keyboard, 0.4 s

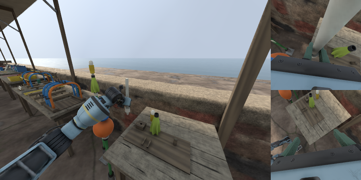R 428 91 154, -27 81 52, 80 -10 58, 110. L -56 328 588, 29 66 69, 93 -1 -38, 20. Base. Head 24 20. Camera 583, 0 34 94, 100 0 0

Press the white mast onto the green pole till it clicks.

L> a80 r41 s35 i1 q12 x19
